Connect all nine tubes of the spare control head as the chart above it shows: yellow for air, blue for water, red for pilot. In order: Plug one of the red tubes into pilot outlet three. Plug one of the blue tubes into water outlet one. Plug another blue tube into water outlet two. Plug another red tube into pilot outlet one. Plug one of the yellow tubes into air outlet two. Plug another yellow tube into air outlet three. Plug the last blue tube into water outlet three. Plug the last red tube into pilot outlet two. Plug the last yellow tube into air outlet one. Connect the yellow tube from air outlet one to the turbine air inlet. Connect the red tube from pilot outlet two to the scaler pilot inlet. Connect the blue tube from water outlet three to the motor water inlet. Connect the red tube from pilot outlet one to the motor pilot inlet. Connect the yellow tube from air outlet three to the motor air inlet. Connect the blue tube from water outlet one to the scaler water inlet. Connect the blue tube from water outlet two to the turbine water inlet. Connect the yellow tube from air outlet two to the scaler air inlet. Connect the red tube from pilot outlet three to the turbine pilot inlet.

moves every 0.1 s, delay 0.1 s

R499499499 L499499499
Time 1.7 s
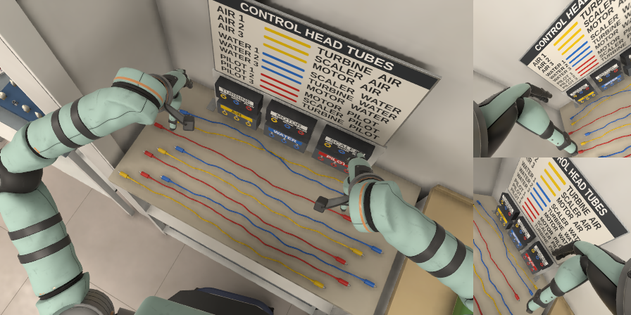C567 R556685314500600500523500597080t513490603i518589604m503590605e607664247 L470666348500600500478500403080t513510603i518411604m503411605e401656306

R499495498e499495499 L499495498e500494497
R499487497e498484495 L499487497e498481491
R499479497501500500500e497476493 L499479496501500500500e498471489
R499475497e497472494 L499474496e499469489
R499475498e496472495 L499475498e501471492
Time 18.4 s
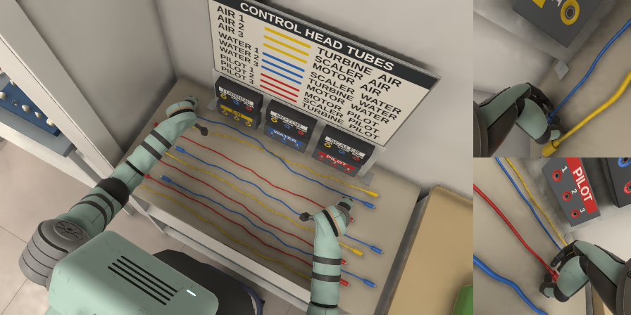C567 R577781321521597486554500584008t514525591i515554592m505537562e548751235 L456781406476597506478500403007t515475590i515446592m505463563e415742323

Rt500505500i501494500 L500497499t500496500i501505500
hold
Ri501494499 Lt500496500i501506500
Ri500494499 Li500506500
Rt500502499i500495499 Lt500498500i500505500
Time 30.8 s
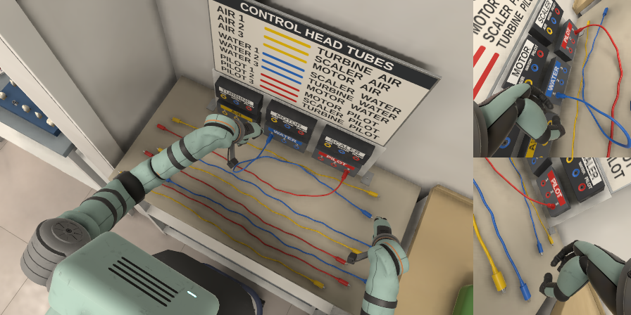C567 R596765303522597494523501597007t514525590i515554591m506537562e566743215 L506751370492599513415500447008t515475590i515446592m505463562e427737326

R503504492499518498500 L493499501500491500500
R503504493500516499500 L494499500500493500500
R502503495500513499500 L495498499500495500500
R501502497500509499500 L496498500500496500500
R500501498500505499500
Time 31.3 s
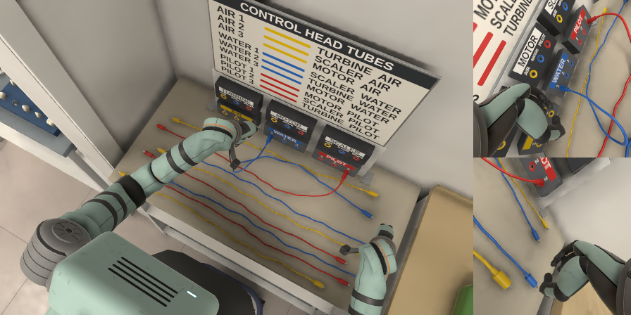C567 R598768299521597487550500586007t514525590i515554591m506537562e560747217 L503751370491599512424500436008t515475590i515446592m505463562e428739324

R499500498500503500500 L498499499500499500500
R499499499500502500500
R499498499
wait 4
R499498500
hold
hold
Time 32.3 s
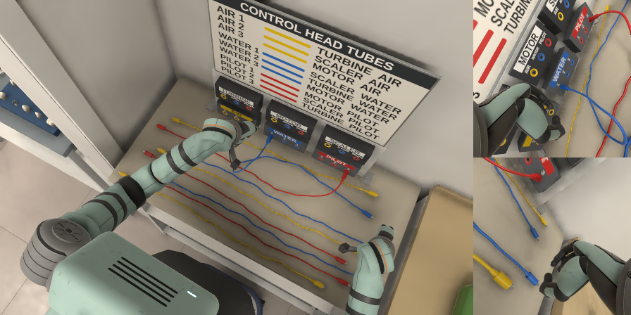C567 R598768299521597486554500584007t514525590i515554591m506537562e558748217 L503751370490599511425500434008t515475590i515446592m505463562e428739324

R496503500500497500500
R494510500500494500500
R494517499500492500500
R494521499501492500500
R495518500501495500500
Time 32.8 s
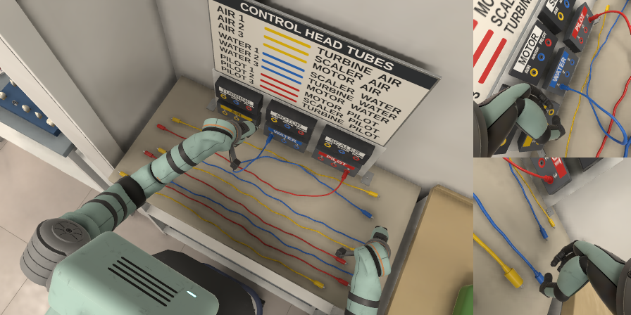C567 R596775299522597488546500589007t514525590i515554591m506537562e558748214 L503751370490599511425500434008t515475590i515446592m505463562e428739324

R498513499500498500500t500502500i500497500
R498508499500499500500t500504500i500495500
R499503500
R499500500i500495500
Ri500495500
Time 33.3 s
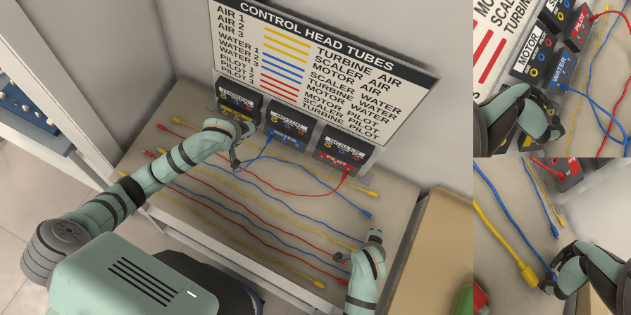C567 R596781299522597489543500590002t514528591i515550592m506537562e558748212 L503751370490599511425500434008t515475590i515446592m505463562e428739324

Rt500502500i500495500
Rt500503500i501495500
Rt500501500i500499500
Rt501508496i502492495m500500499
Rt502516490i503485489m500500497
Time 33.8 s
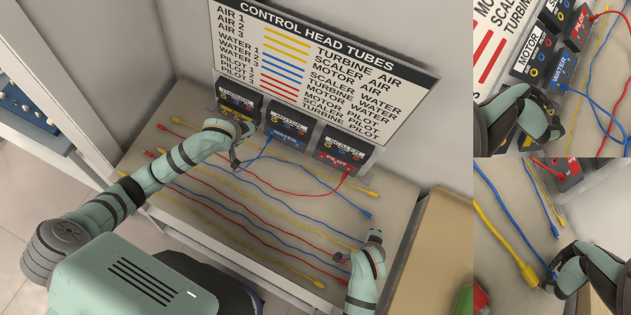C567 R595781299522597489543500590000t514530591i516545592m506537562e558748212 L503751370490599511425500434008t515475590i515446592m505463562e428739324

Rt503521485i504480483
Ri502481484m500500497
Rt503517490i503484488m500500497
Rt502513493i502487492
R499497500t502509495i502490494m500500497
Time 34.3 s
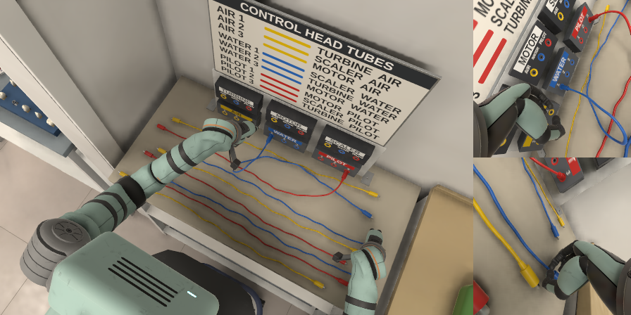C567 R595781299522597489543500590000t514532590i516544592m506537557e558748212 L503751370490599511425500434008t515475590i515446592m505463562e428739324

R499489500t502510495
R499479500500499500500m500500498
R496468502500495500500m500500498
R493458505500491501500
R490452508499486502500t502513493i503488492m500501498
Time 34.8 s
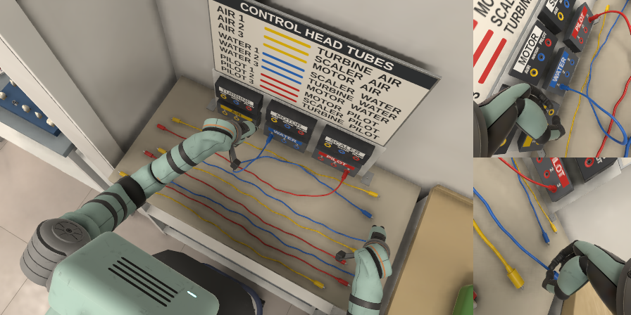C567 R595770300522597491538500592000t514531590i516544592m506537554e560747213 L503751370490599511425500434008t515475590i515446592m505463562e428739324

R486451510499483502500t502515492i503486490
R481458514499482502500t503516490i504484488
R475469519499481502500t503518488i504483486
R469479523499481503500t504520486i505481484
R465487525500481503500t504521486
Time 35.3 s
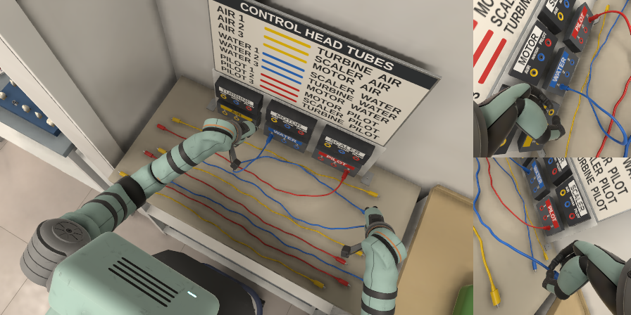C567 R584749308522598497506502600000t514532590i516544592m506538553e570740221 L503751370490599511425500434008t515475590i515446592m505463562e428739324

R461494528500481502500i505481484e498499528
R458499530499481502500e493501531
R456502531500481503500e491501532
R455505531500481503500e488502532
R455506531500482503500e486501533
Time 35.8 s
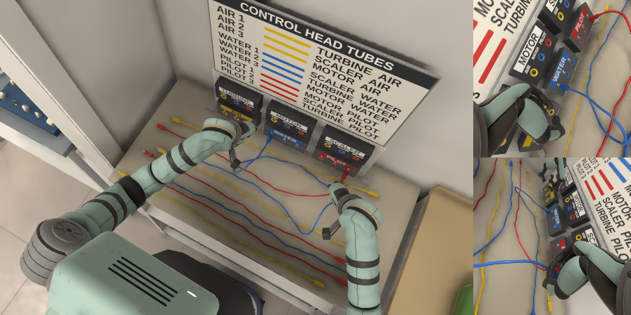C567 R562749325518598502470503595000t514532590i516544592m506538553e569738237 L503752370490599511425500434008t515475590i515446592m505463562e428739324

R455505531500482503500e485499533
R456506531500482502500e483497534
R457507531500482502500e481496534
R457508531500481503500e479494534
R460512531500481503500e478493532
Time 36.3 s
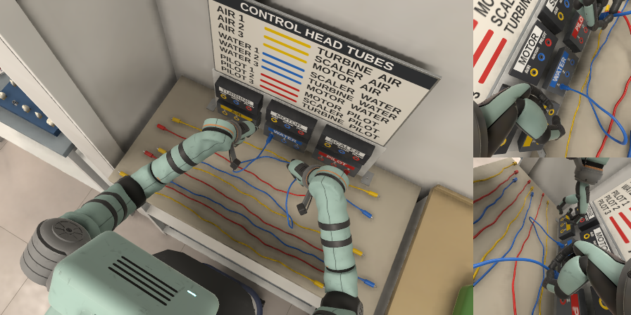C567 R538753342512599506439503579000t514532590i516544592m506538553e560738255 L502751370490599511425500434008t515475590i515446592m505463562e428740324

R468520529500482502500
R476527527501483502500e484489525
R487526524501487502500e494484522
R496520519501491501500e499481520
R502510514e499486515
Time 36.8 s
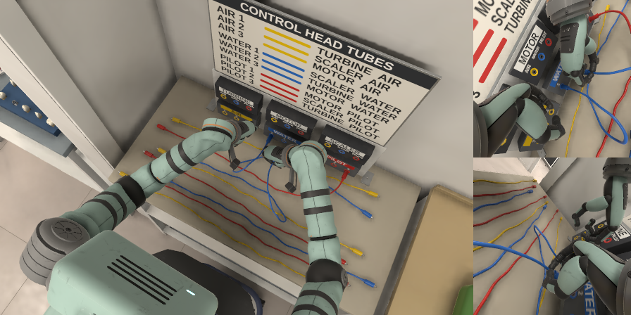C567 R525766358506600507418501557000t514532590i516544592m506538553e551731271 L502752370490599511425500434008t515475590i515446592m505463562e428739324

R504502510501499500500
R503500505
R502498502
Rt503517489i504483487
Rt502513493i503487491m500500499
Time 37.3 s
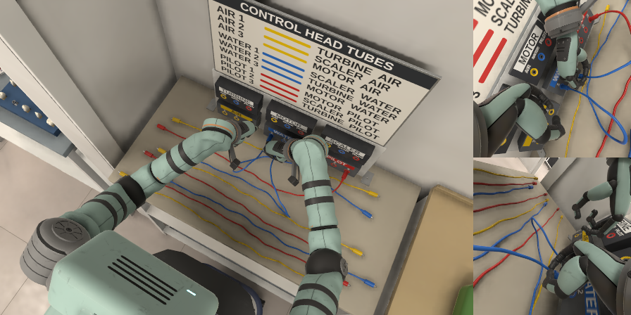C567 R526768362506599508416500555000t514532590i516544592m506538553e550727276 L502751370490599511425500434008t515475590i515446592m505463562e428740324

Rt502510495i502489494
Ri502489493
hold
hold
hold
